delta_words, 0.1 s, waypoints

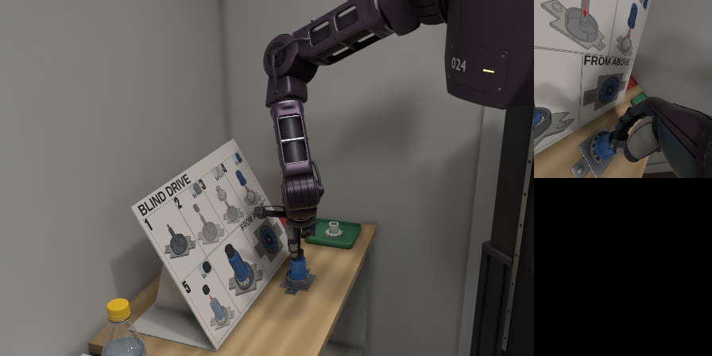R 44 597 1123, 0 100 1, 5 -1 100, 15, tips 13 27 104, 20 51 104, 6 58 105, -8 36 47, -18 35 43. Base. Camera 674, -1 36 93, 100 2 0

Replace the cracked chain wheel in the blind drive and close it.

R right 3 near 3 ccw 36 close 15t494514495i499496498m499490496r500499501l500500500 B500500500
